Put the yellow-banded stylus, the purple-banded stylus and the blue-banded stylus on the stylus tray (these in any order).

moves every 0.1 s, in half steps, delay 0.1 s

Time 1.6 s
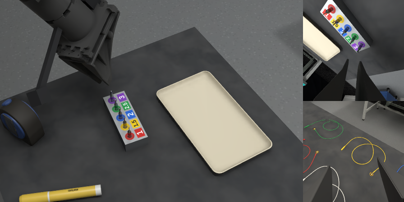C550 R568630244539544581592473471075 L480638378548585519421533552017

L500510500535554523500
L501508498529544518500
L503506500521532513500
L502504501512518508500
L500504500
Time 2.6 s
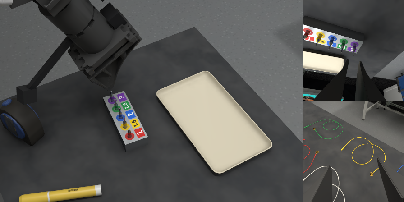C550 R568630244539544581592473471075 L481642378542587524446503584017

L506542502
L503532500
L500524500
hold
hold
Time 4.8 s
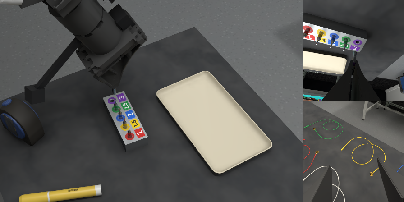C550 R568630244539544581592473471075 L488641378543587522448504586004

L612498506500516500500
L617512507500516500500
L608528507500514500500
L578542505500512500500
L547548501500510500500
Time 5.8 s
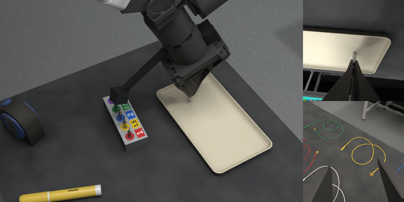C550 R568630244539544581592473471075 L516651380547587516461504592004

hold
L498508496499502502511
hold
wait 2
L497490497
L493462496
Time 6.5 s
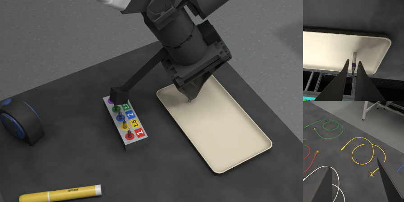C550 R568630244539544581592473471075 L516651380546587516461504592015

L479436487
L458420479501498498500
L432430472501496498500
L410454463500494500500
L401486455499494502500
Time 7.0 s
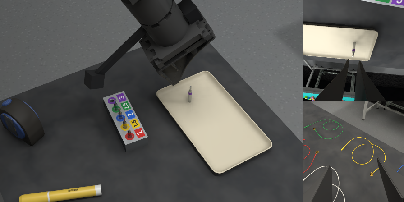C550 R568630244539544581592473471075 L504636375546587517459503591015

L399510457499494502500
L417524467499494502500
L442532475500494500500
L468528488
hold
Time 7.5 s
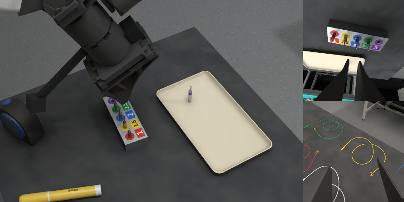C550 R568630244539544581592473471075 L487640368545587519455504589015

L498504499
hold
hold
L499518502
L500534500
L500542497
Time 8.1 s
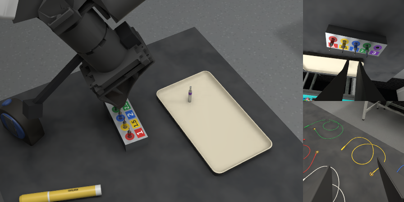C550 R568630244539544581592473471075 L486642368545587519455504589015

L502536501
L502528501
L502522501
L500514500
L498508499499500502500
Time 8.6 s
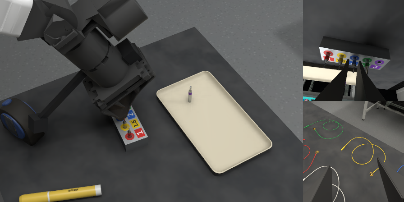C550 R568630244539544581592473471075 L486650368545587519455504589015

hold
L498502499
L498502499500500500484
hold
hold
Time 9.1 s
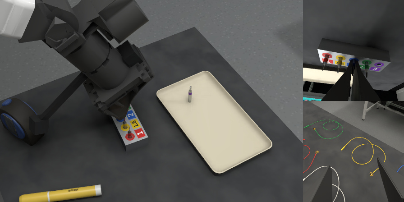C550 R568630244539544581592473471075 L486650368545587519455504589005

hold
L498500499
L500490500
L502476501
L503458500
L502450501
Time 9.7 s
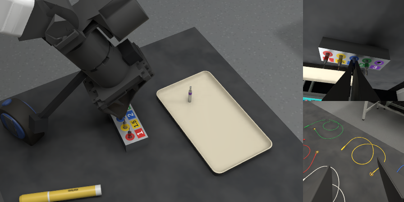C550 R568630244539544581592473471075 L486648368545587519455504589005

L502462501
hold
hold
hold
L524494503500502500500
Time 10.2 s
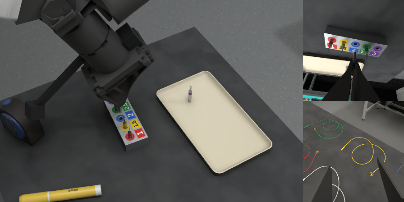C550 R568630244539544581592473471075 L486642368545587519455504589005

L551492505500504500500
L578492508500506500500
L591496508500508500500
L601502509500508500500
L598510509500508500500
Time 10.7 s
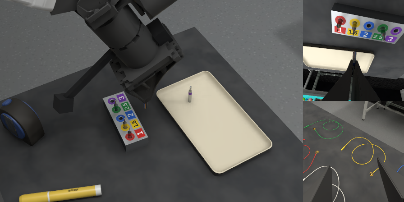C550 R568630244539544581592473471075 L500641369545587517458504591005

L591524508500508500500
L577536506500508500500
L550542504500506500500
L527540503
L511532502
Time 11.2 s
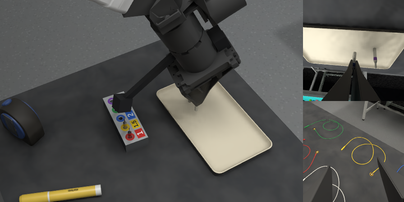C550 R568630244539544581592473471075 L519647371547587514464504593005

L504524501
hold
hold
hold
L497508497499502502511
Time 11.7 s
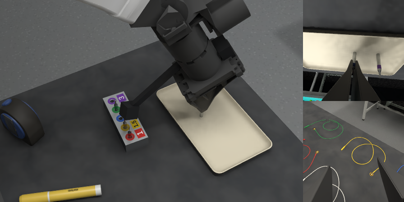C550 R568630244539544581592473471075 L521651372547587514464504593005

hold
hold
hold
L497502497
L494478498
L487448497
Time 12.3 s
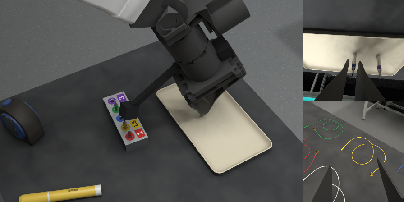C550 R568630244539544581592473471075 L521651371547587514464504593016

L465424488
L439420481
L413440474501498498500
L398470471
L390500470499498502500
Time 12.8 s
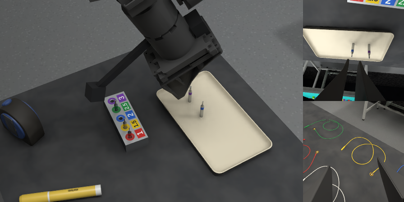C550 R568630244539544581592473471075 L505635367547587515464504593016

L398518474499498502500
L425530482
L452532487500498500500
L478522494500498500500
hold
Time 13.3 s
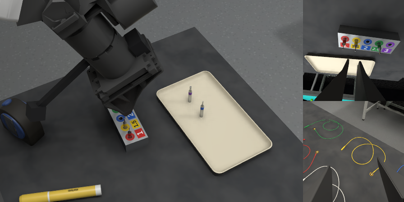C550 R568630244539544581592473471075 L488641363546587515463504593016

hold
hold
L499516502
L500534500
L500540500
L502536504
